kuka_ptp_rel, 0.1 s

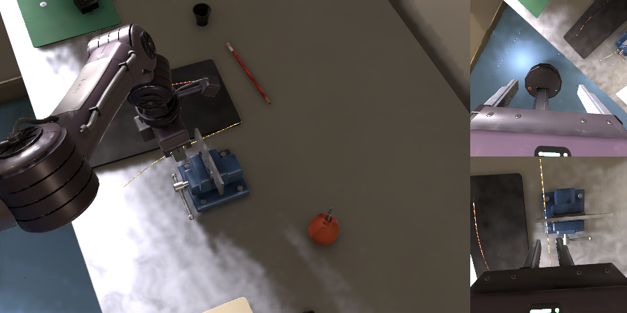R joints -56 136 35 87 -58 16 164, 568 -375 942, 14 -9 -99, -57 -82 0, 27. L joints 147 -7 -123 71 -77 66 158, 477 -36 1211, 0 0 -100, 0 -100 0, 110. Torso joints 718. Camera 70 -754 1948, 46 24 -86, 52 -85 4

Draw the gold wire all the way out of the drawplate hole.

R: PTP_REL {A1 -0.18, A2 0.00, A3 -0.06, A4 -0.10, A5 0.19, A6 -0.06, A7 -0.03}
